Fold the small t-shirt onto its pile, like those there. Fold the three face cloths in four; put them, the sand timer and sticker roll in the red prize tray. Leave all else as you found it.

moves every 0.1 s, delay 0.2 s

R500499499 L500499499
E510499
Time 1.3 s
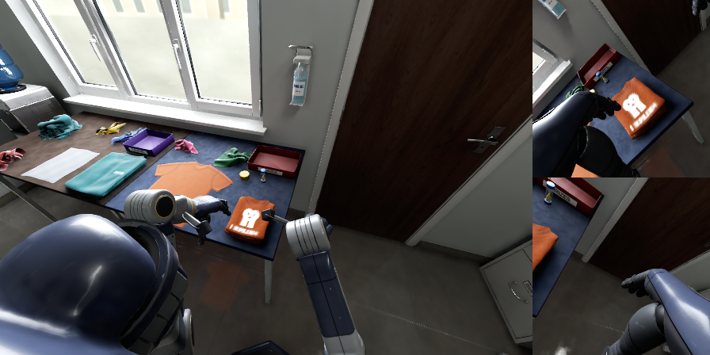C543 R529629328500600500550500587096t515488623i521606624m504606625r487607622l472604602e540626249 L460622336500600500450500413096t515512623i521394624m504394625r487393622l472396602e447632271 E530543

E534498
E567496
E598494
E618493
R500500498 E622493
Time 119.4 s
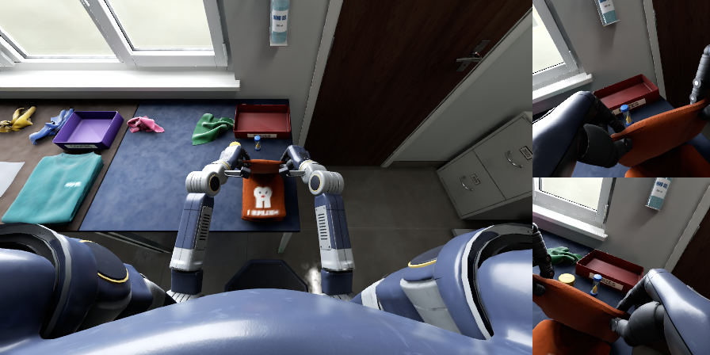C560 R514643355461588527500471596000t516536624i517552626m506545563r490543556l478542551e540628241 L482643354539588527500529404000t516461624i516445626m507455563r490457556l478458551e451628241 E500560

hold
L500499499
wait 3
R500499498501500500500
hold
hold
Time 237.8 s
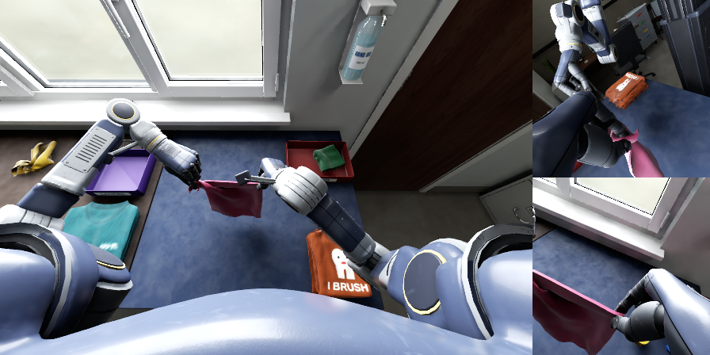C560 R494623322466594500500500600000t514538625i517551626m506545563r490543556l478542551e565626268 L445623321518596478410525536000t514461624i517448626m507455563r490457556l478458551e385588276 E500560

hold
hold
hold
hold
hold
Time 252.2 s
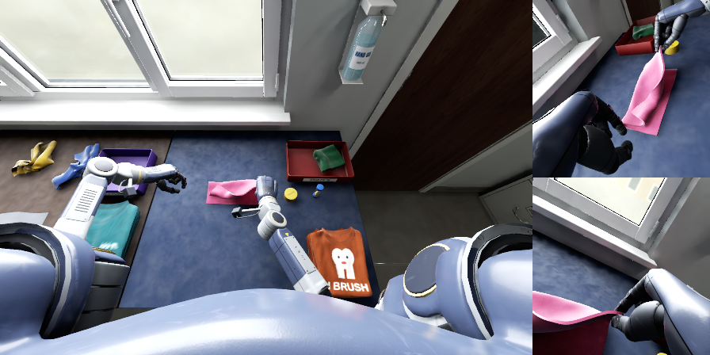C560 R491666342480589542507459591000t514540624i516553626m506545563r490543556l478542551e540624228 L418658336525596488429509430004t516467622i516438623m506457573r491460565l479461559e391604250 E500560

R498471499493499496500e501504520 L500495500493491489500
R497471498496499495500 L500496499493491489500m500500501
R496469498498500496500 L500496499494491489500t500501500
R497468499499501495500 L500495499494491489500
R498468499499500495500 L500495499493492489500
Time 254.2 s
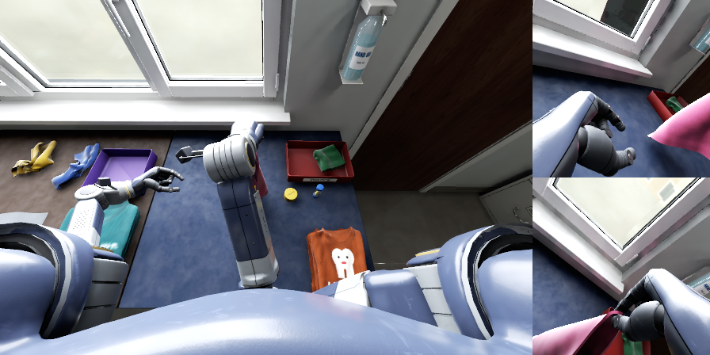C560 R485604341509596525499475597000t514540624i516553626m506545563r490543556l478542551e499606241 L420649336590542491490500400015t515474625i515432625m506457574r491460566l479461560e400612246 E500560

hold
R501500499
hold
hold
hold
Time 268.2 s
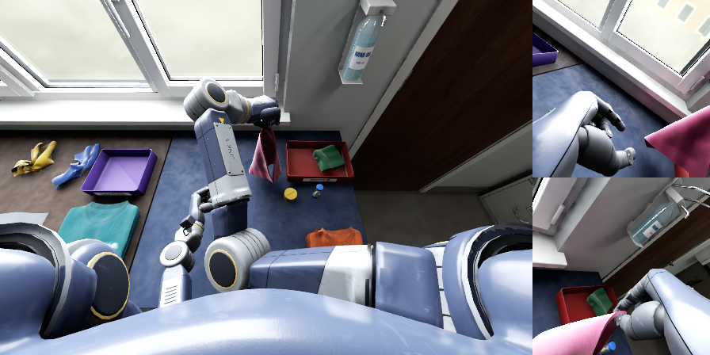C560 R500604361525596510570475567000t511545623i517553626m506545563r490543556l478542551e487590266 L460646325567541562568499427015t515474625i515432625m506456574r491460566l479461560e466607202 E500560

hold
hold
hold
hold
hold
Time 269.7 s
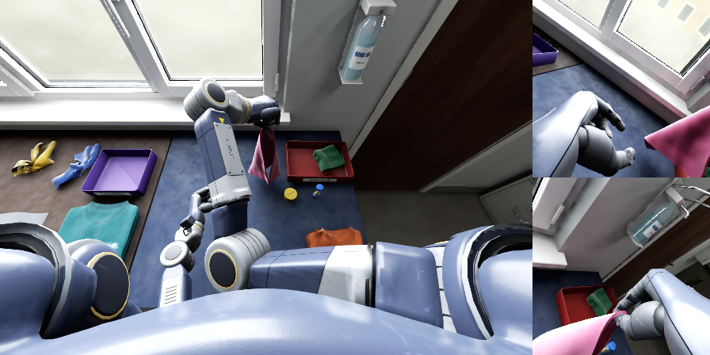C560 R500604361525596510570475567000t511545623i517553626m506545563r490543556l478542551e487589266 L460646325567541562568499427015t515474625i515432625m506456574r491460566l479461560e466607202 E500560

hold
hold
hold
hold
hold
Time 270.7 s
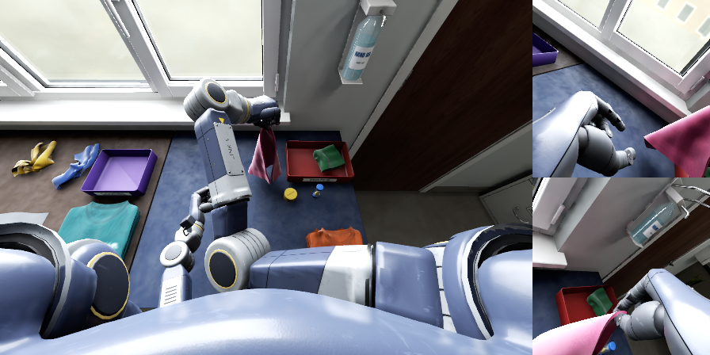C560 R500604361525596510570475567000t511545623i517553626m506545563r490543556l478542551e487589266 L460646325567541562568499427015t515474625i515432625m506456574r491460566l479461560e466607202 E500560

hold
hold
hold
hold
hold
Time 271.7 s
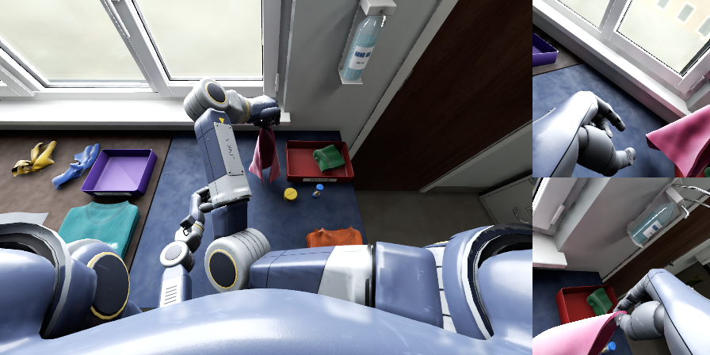C560 R500604361525596510570475567000t511545623i517553626m506545563r490543556l478542551e487589266 L460646325567541562568499427015t515474625i515432625m506456574r491460566l479461560e466607202 E500560

hold
hold
hold
hold
hold
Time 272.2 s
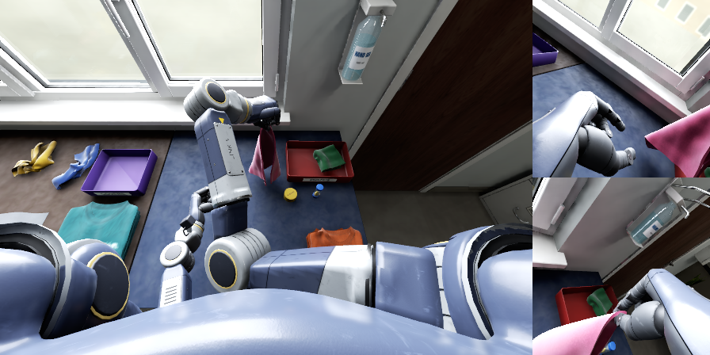C560 R500604361525596510570475567000t511545623i517553626m506545563r490543556l478542551e487589266 L460646325567541562568499427015t515474625i515432625m506456574r491460566l479461560e466607202 E500560

hold
hold
hold
hold
hold
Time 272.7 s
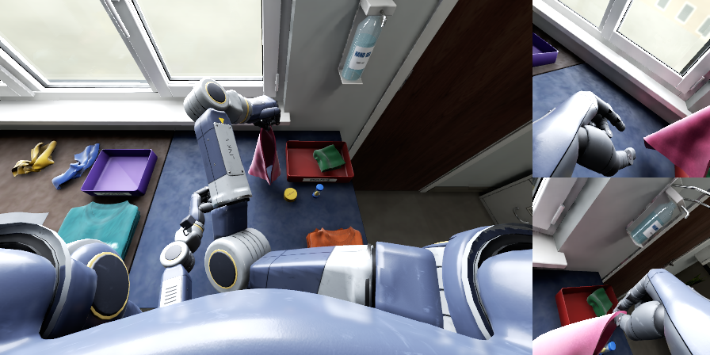C560 R500604361525596510570475567000t511545623i517553626m506545563r490543556l478542551e487589266 L460646325567541562568499427015t515474625i515432625m506456574r491460566l479461560e466607202 E500560

hold
hold
hold
hold
hold
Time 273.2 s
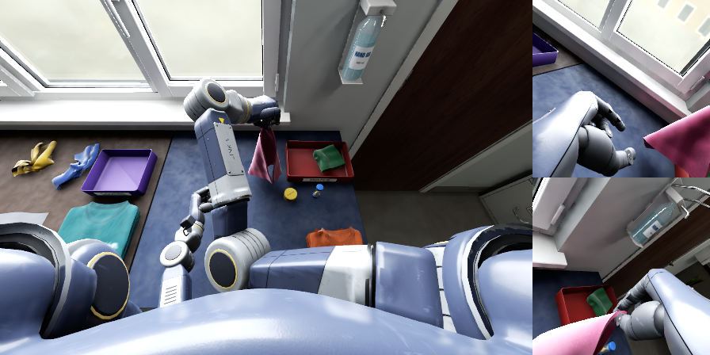C560 R500604361525596510570475567000t511545623i517553626m506545563r490543556l478542551e487589266 L460646325567541562568499427015t515474625i515432625m506456574r491460566l479461560e466607202 E500560

Ri510455469
hold
hold
hold
hold
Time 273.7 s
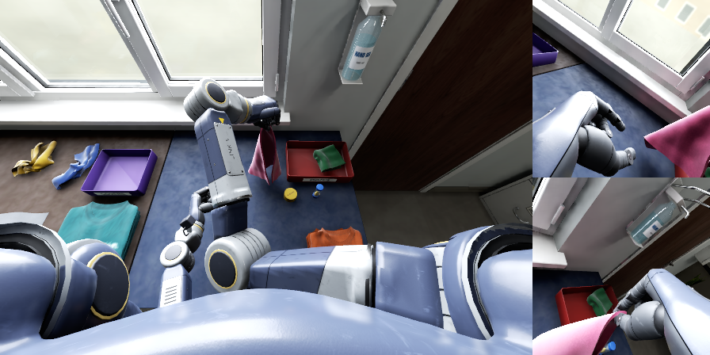C560 R500604361525596510570475567000t511545623i517553626m506545563r490543556l478542551e487589266 L460646325567541562568499427015t515474625i515432625m506456574r491460566l479461560e466607202 E500560

hold
hold
hold
hold
hold
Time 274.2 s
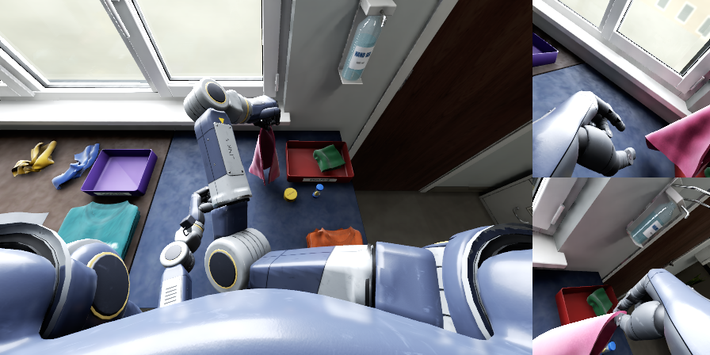C560 R500604361525596510570475567000t511545623i517553626m506545563r490543556l478542551e487589266 L460646325567541562568499427015t515474625i515432625m506456574r491460566l479461560e466607202 E500560

hold
hold
hold
hold
hold
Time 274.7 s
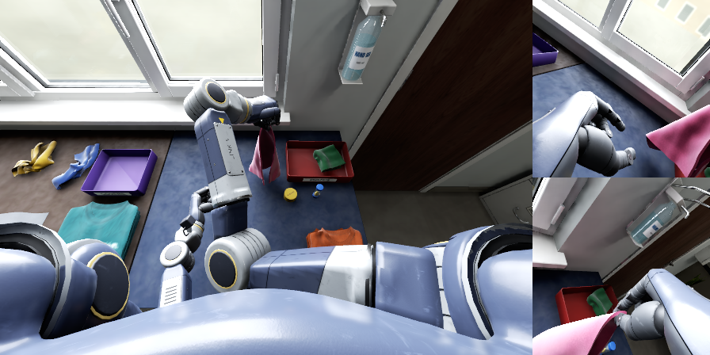C560 R500604361525596510570475567000t511545623i517553626m506545563r490543556l478542551e487589266 L460646325567541562568499427015t515474625i515432625m506456574r491460566l479461560e466607202 E500560

hold
hold
hold
hold
Ri510455469
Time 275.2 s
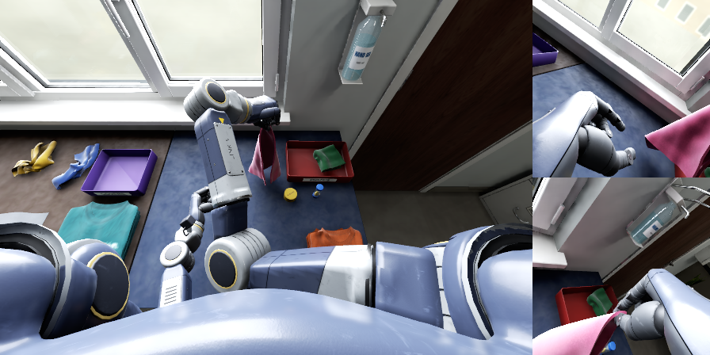C560 R500604361525596510570475567000t511545623i517553626m506545563r490543556l478542551e487589266 L460646325567541562568499427015t515474625i515432625m506456574r491460566l479461560e466607202 E500560

hold
hold
hold
hold
hold
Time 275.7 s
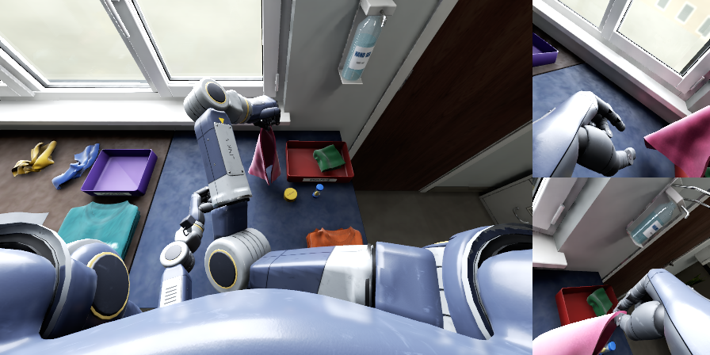C560 R500604361525596510570475567000t511545623i517553626m506545563r490543556l478542551e487589266 L460646325567541562568499427015t515474625i515432625m506456574r491460566l479461560e466607202 E500560

hold
hold
hold
hold
hold
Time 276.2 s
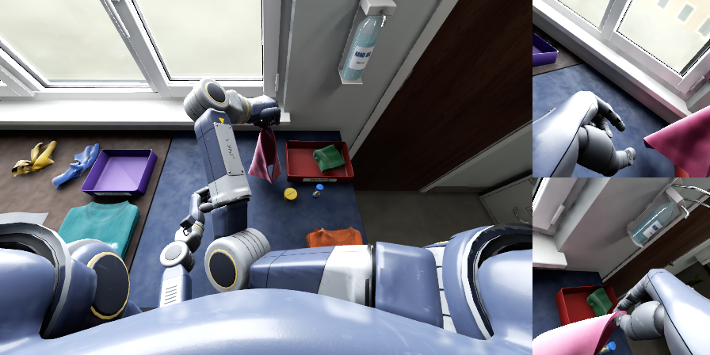C560 R500604361525596510570475567000t511545623i517553626m506545563r490543556l478542551e487589266 L460646325567541562568499427015t515474625i515432625m506456574r491460566l479461560e466607202 E500560

hold
hold
hold
hold
hold
hold
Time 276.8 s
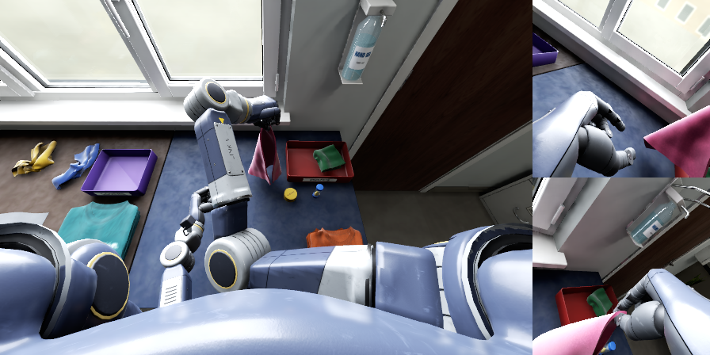C560 R500604361525596510570475567000t511545623i517553626m506545563r490543556l478542551e487589266 L460646325567541562568499427015t515474625i515432625m506456574r491460566l479461560e466607202 E500560

hold
hold
Ri510455469
hold
hold
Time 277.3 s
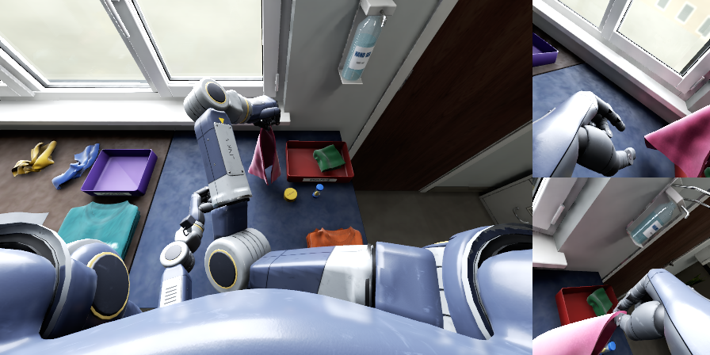C560 R500604361525596510570475567000t511545623i517553626m506545563r490543556l478542551e487589266 L460646325567541562568499427015t515474625i515432625m506456574r491460566l479461560e466607202 E500560

hold
hold
hold
hold
hold
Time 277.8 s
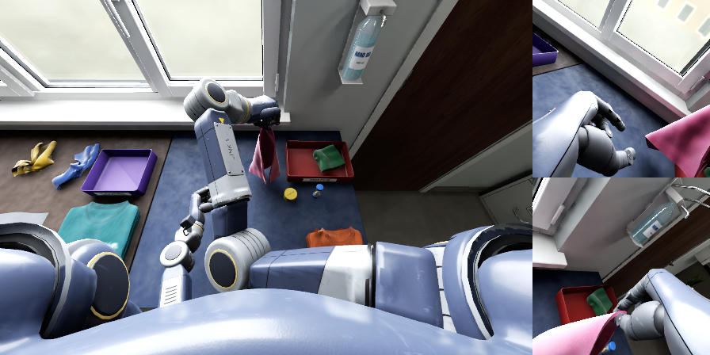C560 R500604361525596510570475567000t511545623i517553626m506545563r490543556l478542551e487589266 L460646325567541562568499427015t515474625i515432625m506456574r491460566l479461560e466607202 E500560

hold
hold
hold
hold
hold
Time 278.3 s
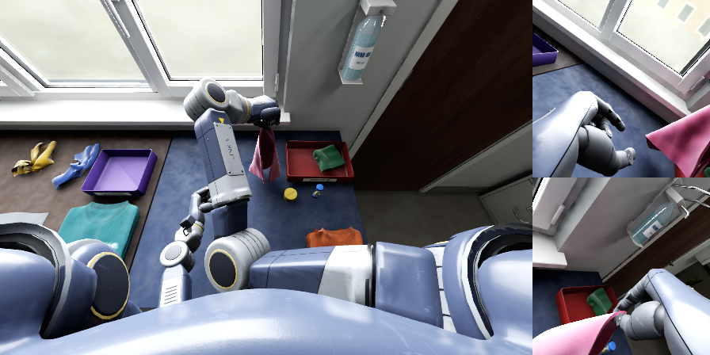C560 R500604361525596510570475567000t511545623i517553626m506545563r490543556l478542551e487589266 L460646325567541562568499427015t515474625i515432625m506456574r491460566l479461560e466607202 E500560

hold
R500499498500499500500
R499499498 L501500499
R497500499501498501500 L500500498500499501500
R495500499502497502500 L500500498
R494500498502496502500 L500501497501498500500
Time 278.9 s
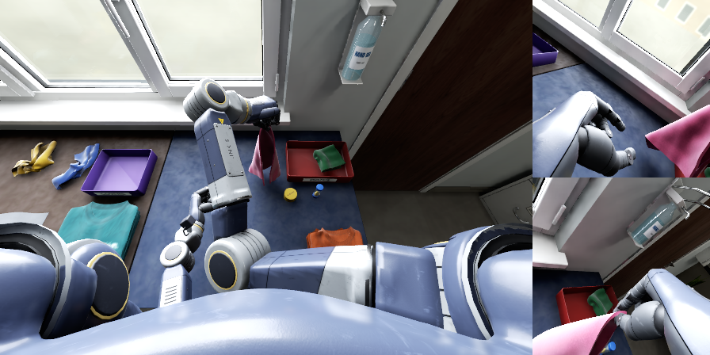C560 R499604361525596510569475568000t511545623i517553626m506545563r490543556l478542551e487590266 L460646325567541562568499427015t515474625i515432625m506456574r491460566l479461560e466607202 E500560

R494500498501495502500
R493501498501495502500 L500501498500499500500
R492501499502495502500 L499500498500498500500
R493501499502495501500 L499501497
R494502498502494502500 L499501497500499500500e497499497
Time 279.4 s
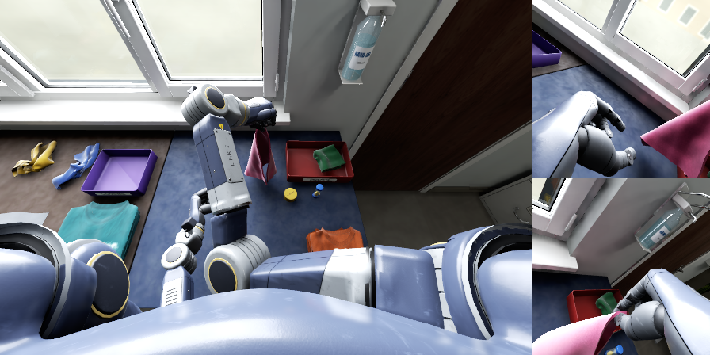C560 R495605361520597514564476573000t511545623i517553626m506545563r490543556l478542551e487591263 L460647324565541564570500428015t515474625i515432625m506456574r491460566l479461560e467606201 E500560

R494502498502494502500 L499500497500498500500e496499497
R494502498502495502500 L500500497
R495502498501495502500i510456470 L500501497500499501500
R496503499501495502500 L500501498500498500500e498498498
R496503499502495502500 L500501498500498500500
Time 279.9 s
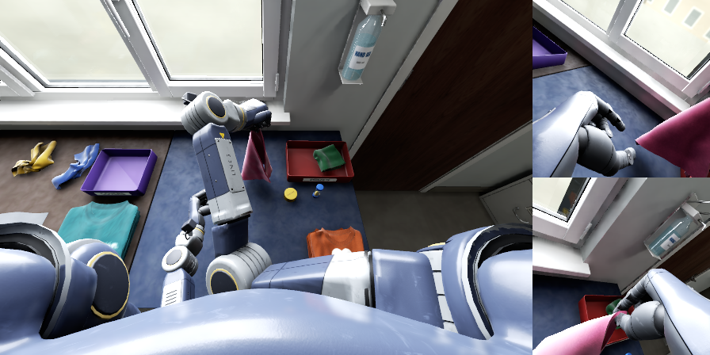C560 R491606361516597519557475578000t511545623i517553626m506545563r490543556l478542551e488593260 L459647323563540566572500431015t515474625i515432625m506456574r491460566l479461560e468605200 E500560

R496503498502495502500 L500501497
R496504498501495503500 L499500497500499500500
R496504498501495503500 L499500497500498500500e499499498
R496505498502495502500 L499501498e498499498
R497506499502495502500 L500501498500498500500e498499498
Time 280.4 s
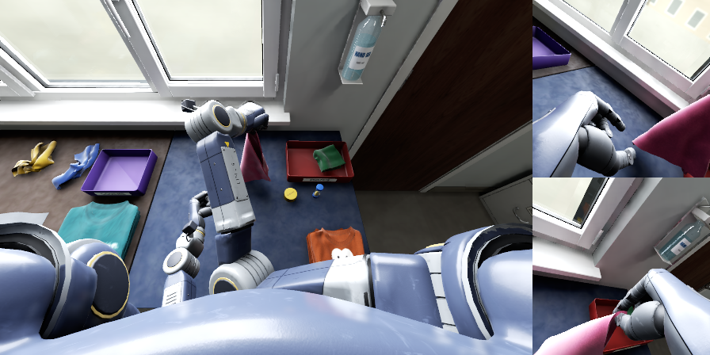C560 R488608361510597522550476583000t511545623i517553626m506545563r490543556l478542551e489595257 L458648322561541567574500433015t515474625i515432625m506456574r491460566l479461560e468604200 E500560

R497507499501495503500 L500500498e499498498
R497507499501495503500 L500501497500499500500e500498498
R497506499502495502500 L499501497501498501500e501498499
R497507498502495502500 L499501497e501499499
R497508498501495503500 L500501497500499500500
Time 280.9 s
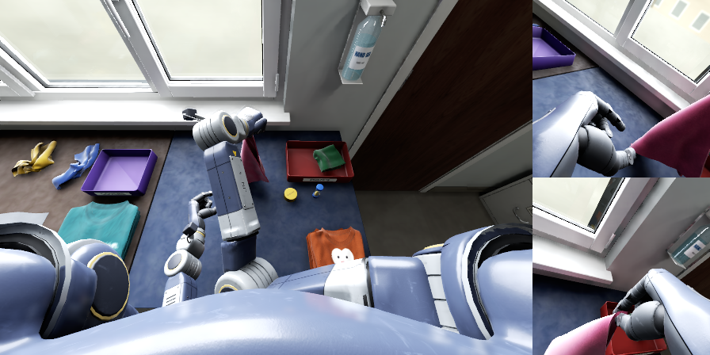C560 R485612361503597525543476587000t511545623i517553626m506545563r490543556l478542551e491599254 L457649321559541569576500435015t515474625i515432625m506456574r491460566l479461560e467604199 E500560

R498508499501495503500 L500501498500498500500
R499507499501495502500 L500500498e500499499
R500506499501496502500 L500500498500499500500
R499504499
R499503499501498501500 L500500499
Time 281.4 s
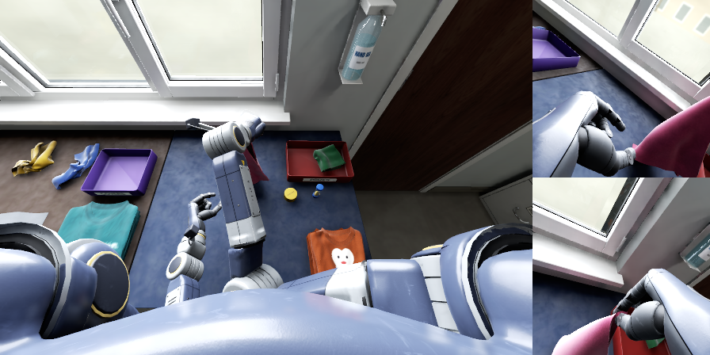C560 R483616361497596527535476590000t510546623i517552626m506545563r490543556l478542551e494602251 L456649321557541571578501438015t515474625i515432625m506456574r491460566l479461560e468603198 E500560

hold
hold
hold
hold
hold
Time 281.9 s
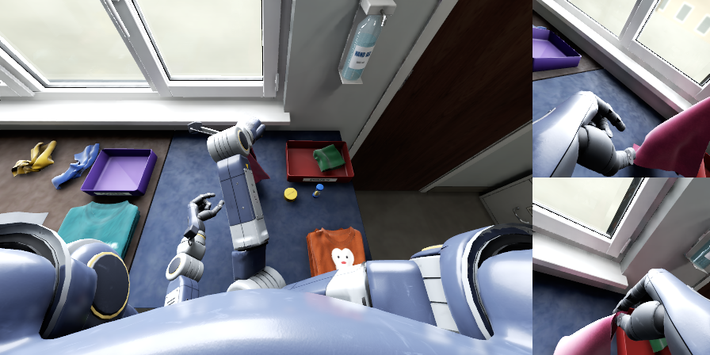C560 R482618361494596528533475591000t510546623i517552626m506545563r490543556l478542551e495603251 L456649320557541572578500438015t515474625i515432625m506456574r491460566l479461560e468603198 E500560

hold
hold
hold
hold
hold
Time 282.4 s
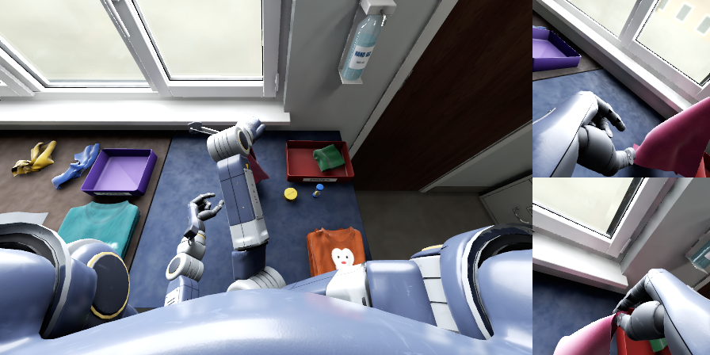C560 R482618361494596528533475591000t510546623i517552626m506545563r490543556l478542551e495603251 L456649320557541572578500438015t515474625i515432625m506456574r491460566l479461560e468603198 E500560

hold
hold
hold
hold
R501498499500501499500
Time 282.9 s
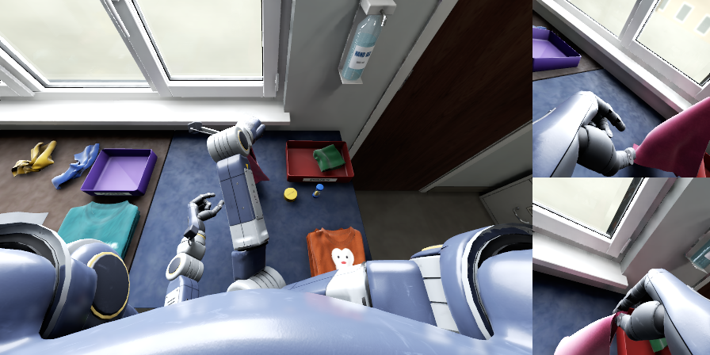C560 R482618361494596528533475591000t510546623i517552626m506545563r490543556l478542551e495603251 L456649320557541572578500438015t515474625i515432625m506456574r491460566l479461560e468603198 E500560

R502496499
R502493499499502499500
R502491499499503498500
R503490499499503497500
R504489499499504497500
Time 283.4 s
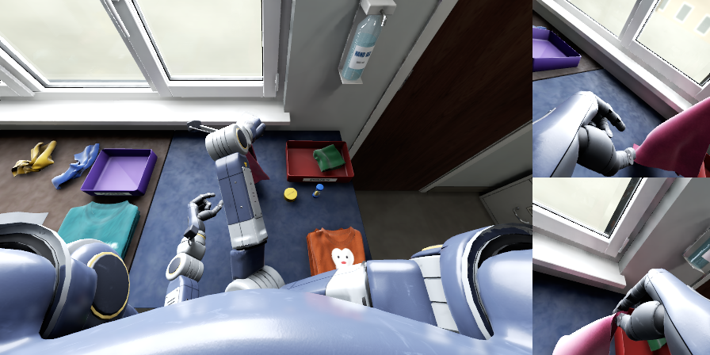C560 R483616361496596527534476591000t510546623i517552626m506545563r490543556l478542551e494602251 L456649320557541572578500438015t515474625i515432625m506456574r491460566l479461560e468603198 E500560

R504489499499505497500
R504489499499505497500
R504490499499504497500
R504490500499504497500
R505492499498504497500
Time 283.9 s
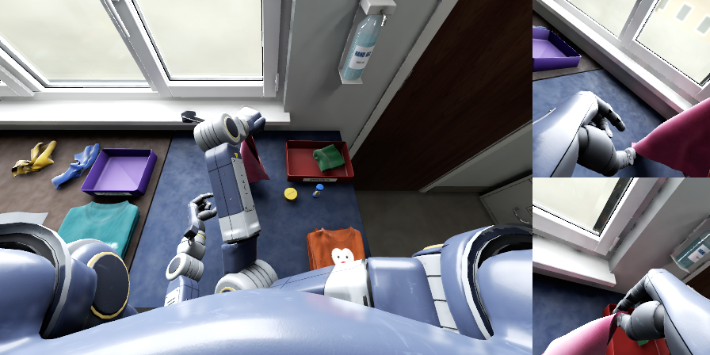C560 R484611360504597525540475588000t510546622i517552626m506545563r490543556l478542551e491598253 L456649320557541572578500438015t515474625i515432625m506456574r491460566l479461560e468603198 E500560

R505493499498505497500
R505494499499505497500
R505494500499505498500
R506495500499505498500
R506496499499505498500
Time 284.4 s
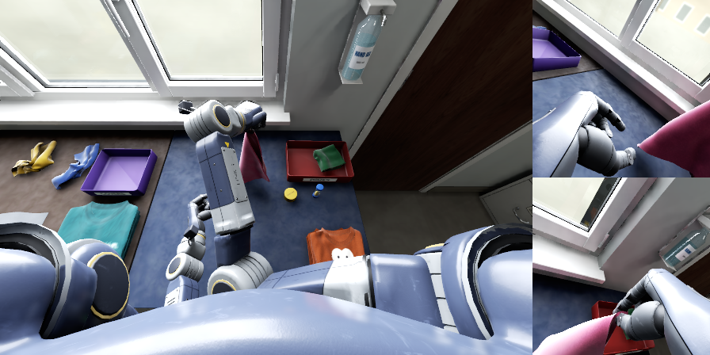C560 R487607360511597522546475586000t510546622i517552626m506545563r490543556l478542551e489594256 L456649320557541572578500438015t515474625i515432625m506456574r491460566l479461560e468603198 E500560

R506496499499505498500
R506496499498505498500
R506496499498505498500
R507497499499505499500
R507497499499505499500
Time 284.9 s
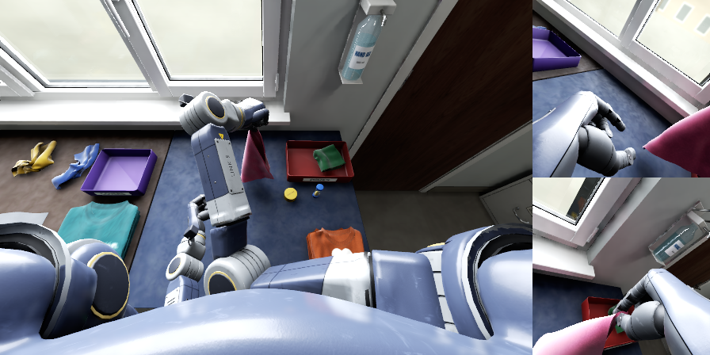C560 R490605361517597518552476582000t510546622i517552626m506545563r490543556l478542551e487592259 L456649320557541572578500438015t515474625i515432625m506456574r491460566l479461560e468603198 E500560

R507497499499505498500
R508497499498505498500
R508498499498505498500
R508498499499505498500
R508498500499505498500
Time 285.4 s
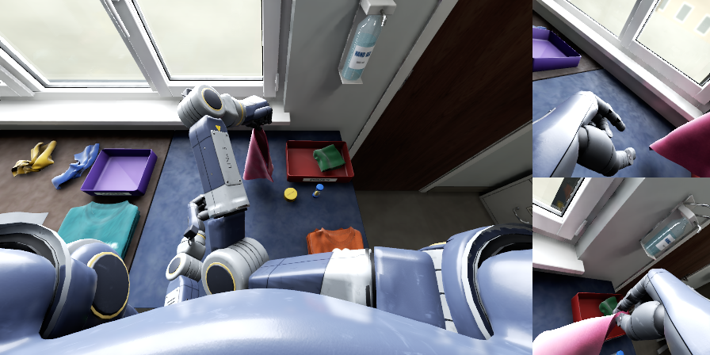C560 R493603361521597514559476577000t510546622i517552626m506545563r490543556l478542551e487590262 L456649320557541572578500438015t515474625i515432625m506456574r491460566l479461560e468603198 E500560

R509498499499505498500i510457470
R508498499499505499500
R507498499499504499500
R507499499499504499500
R505499499499503499500
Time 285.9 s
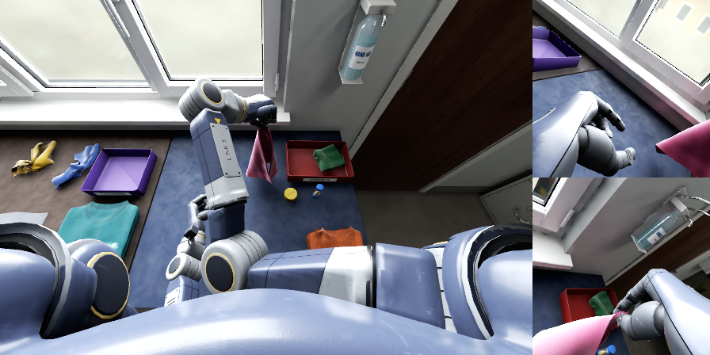C560 R497603361526596509565475572000t510546622i517552626m506545563r490543556l478542551e486588265 L456649320557541572578500438015t515474625i515432625m506456574r491460566l479461560e468603198 E500560

R504500499499502499500
Re498496499
hold
hold
hold
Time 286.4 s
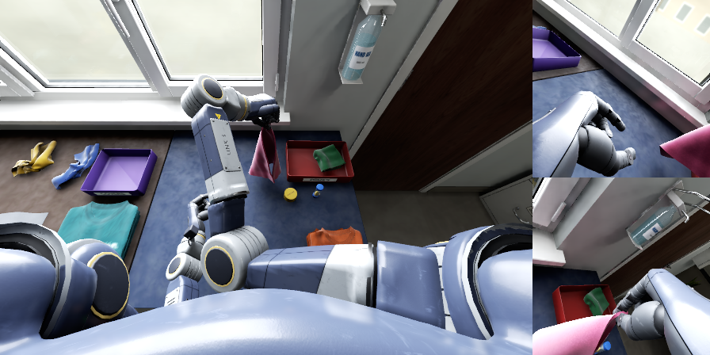C560 R500603361528596507568475569000t510546622i517552626m506545563r490543556l478542551e486587267 L456649320557541572578500438015t515474625i515432625m506456574r491460566l479461560e468603198 E500560

R501499499
hold
hold
hold
hold
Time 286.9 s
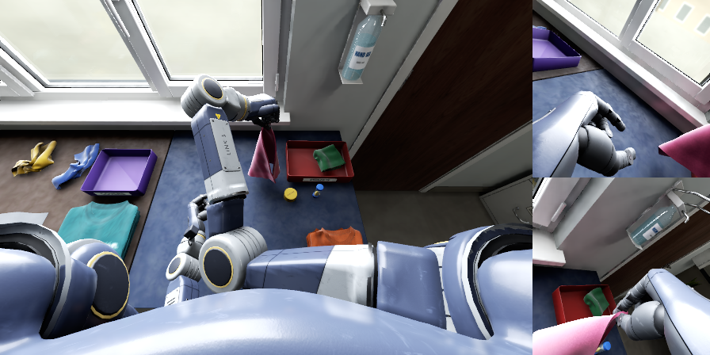C560 R500603361528596507568475569000t510546622i517552626m506545563r490543556l478542551e486586266 L456650320557541572578500438015t515474625i515432625m506456574r491460566l479461560e468603198 E500560

hold
hold
hold
hold
hold
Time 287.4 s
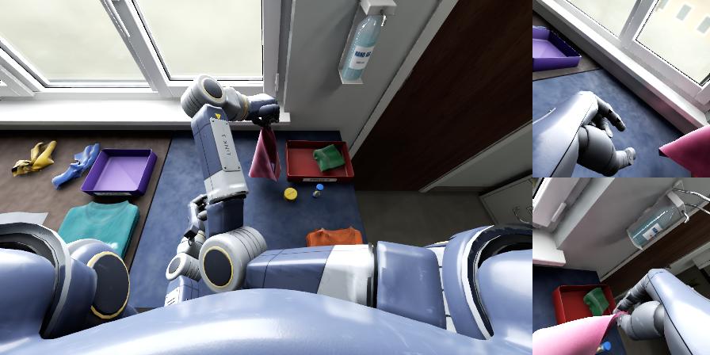C560 R500603361528596507568475569000t510546622i517552626m506545563r490543556l478542551e486586266 L456649320557541572578500438015t515474625i515432625m506456574r491460566l479461560e468603198 E500560

hold
hold
hold
Ri510457470
hold
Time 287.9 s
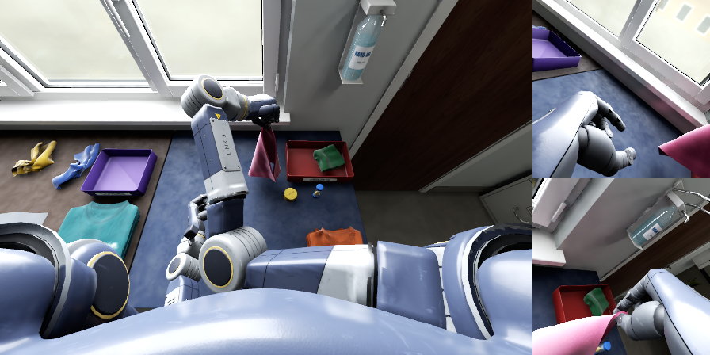C560 R500603361528596507568475569000t510546622i517552626m506545563r490543556l478542551e486586266 L456649320557541572578500438015t515474625i515432625m506456574r491460566l479461560e468603198 E500560

hold
hold
hold
hold
hold
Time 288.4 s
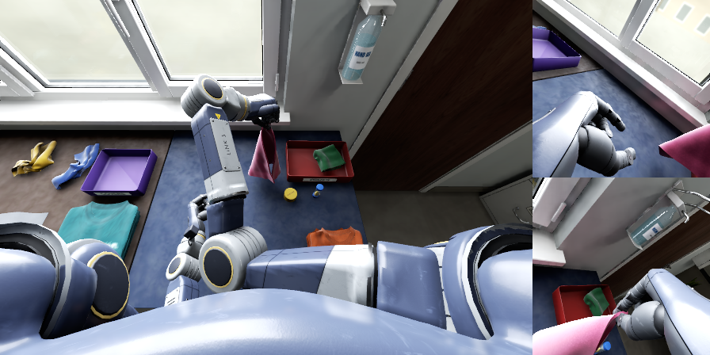C560 R500603361528596507568475569000t510546622i517552626m506545563r490543556l478542551e486586266 L456650320557541572578500438015t515474625i515432625m506456574r491460566l479461560e468603198 E500560

hold
hold
hold
hold
hold
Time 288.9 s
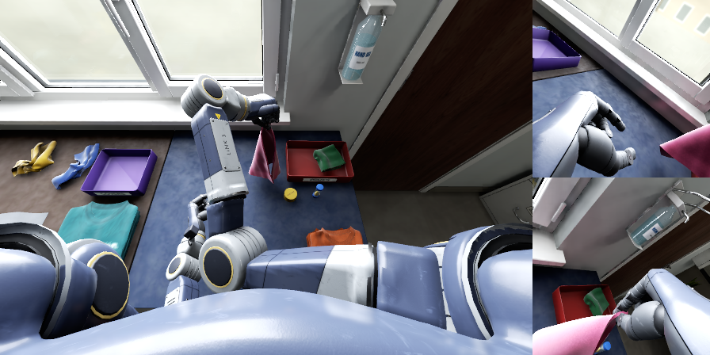C560 R500603361528596507568475569000t510546622i517552626m506545563r490543556l478542551e486586266 L456649320557541572578500438015t515474625i515432625m506456574r491460566l479461560e468603198 E500560

hold
L501500500500499500500
L501501502499499500500
L502502505498499499500
L502502508498498499500e483507501
L503503510497497499500e481509503
L505504512497496499500e479511506
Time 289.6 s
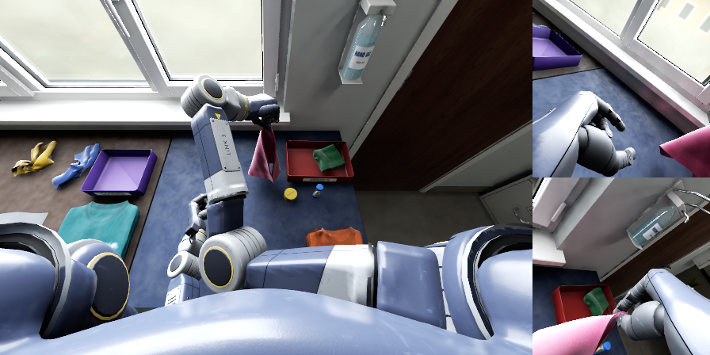C560 R500603361528596507568475569000t510546622i517552626m506545563r490543556l478542551e486586266 L456650322556541572579499439015t515474625i515432625m506456574r491460566l479461560e466604198 E500560

L507503514497495498500e476513508
L510503514496495498500e473514511
L513502514496494498500e472515514
L516501513496493498500e472516518
L519499511497493498500e473516521
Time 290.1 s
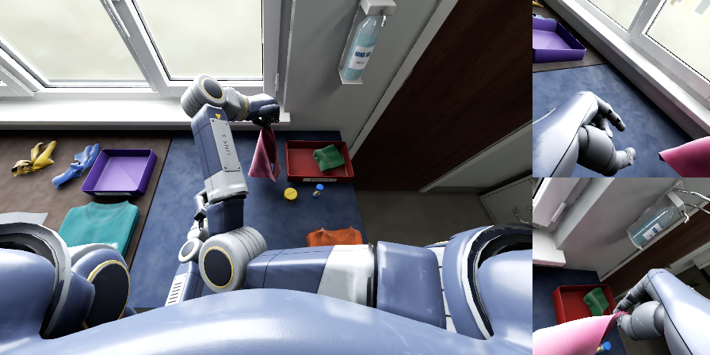C560 R500603361528596507568475569000t510546622i517552626m506545563r490543556l478542551e486586266 L459652329552544573583493445015t515474625i515432625m506456574r491460566l479461560e454610202 E500560

L521497508497493498500e474516524
L523496505497493498500e477515527
L525494502498493498500e482514529
L526493498498492498500e486513530
Ri510457470 L526491493499492498500e489512531
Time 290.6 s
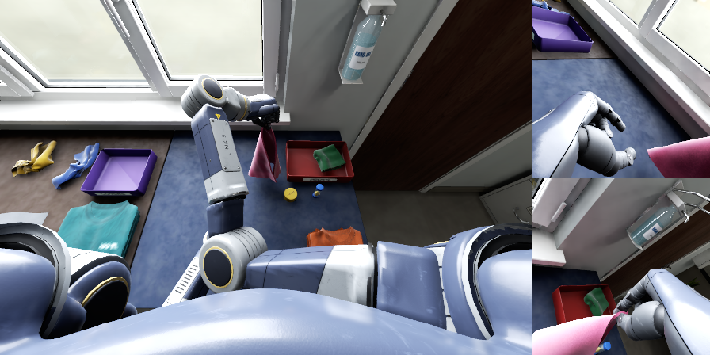C560 R500603361528596507568475569000t510546622i517552626m506545563r490543556l478542551e486586266 L469652335544546577589486457015t515474625i515432625m506456574r491460566l479461560e439619214 E500560

L525490490499493499500e492510529
L523490488500494499500e496509527
L521490486500494499500e499508525
L518490485500494499500e501506522
L515490486501495499500e503505519
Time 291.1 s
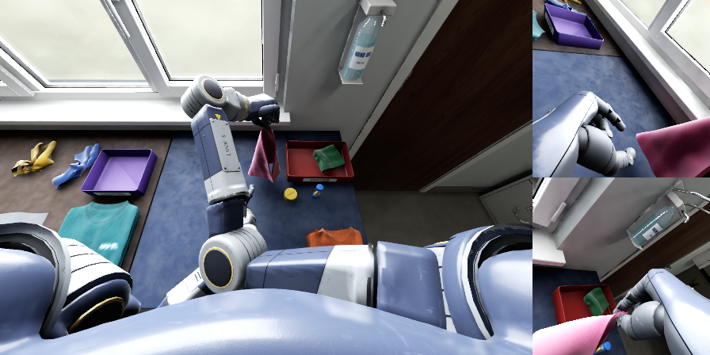C560 R500603361528596507568475569000t510546622i517552626m506545563r490543556l478542551e486587266 L482647332535546581594482470015t515474625i515432625m506456574r491460566l479461560e434625230 E500560

L512492487501496499500e503504515
L510493489501497499500e503503512
L507495491
L504497495500499500500
hold
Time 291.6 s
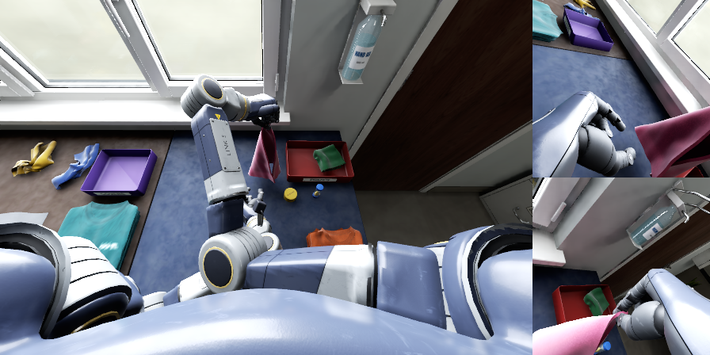C560 R500603361528596507568475569000t510546622i517552626m506545563r490543556l478542551e486586266 L489642325529545585596480478015t515474625i515432625m506456574r491460566l479461560e435627239 E500560

hold
hold
hold
hold
hold
hold
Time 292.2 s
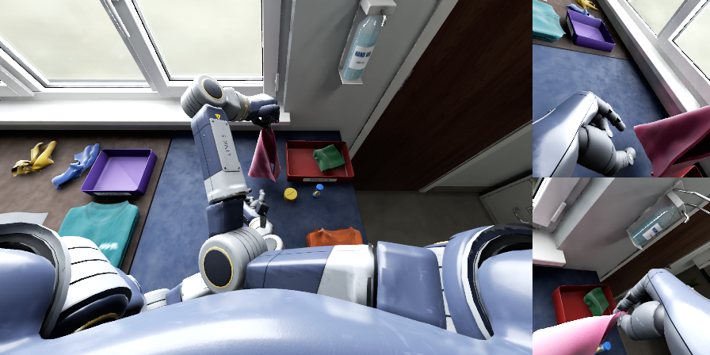C560 R500603361528596507568475569000t510546622i517552626m506545563r490543556l478542551e486586266 L490642324528545585596480479015t515474625i515432625m506456574r491460566l479461560e436627240 E500560

hold
hold
hold
hold
hold
hold
hold
hold
hold
hold
hold
hold
Ri510457470
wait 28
Ri510457470
hold
L503500499t500506500i500494500
L506500499500499500500
L511499499500498500500
L516500501500497500500
L520502503500497500500t500501500
L524503506500496500500
L524504510500495500500
